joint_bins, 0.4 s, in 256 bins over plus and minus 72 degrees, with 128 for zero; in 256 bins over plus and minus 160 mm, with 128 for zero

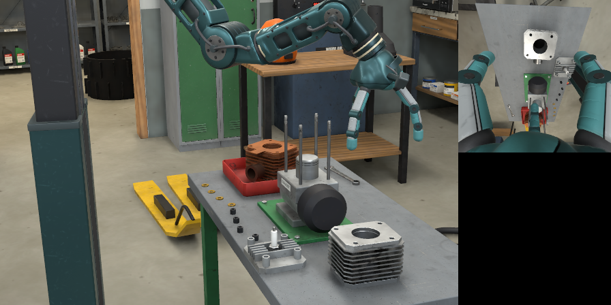R joints 40 36 78 14 -76 160, 516 -337 293, 0 0 -100, -94 33 0, 143, tips 0 -80 153, 69 40 153, -69 40 152. Torso joints 828. Base. Camera 87 -1587 664, 11 95 -30, 99 -12 -3

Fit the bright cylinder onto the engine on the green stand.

128 128 128 128 128 128 248 128 128 128 128 128 128 128 128 128 128 137 128 120
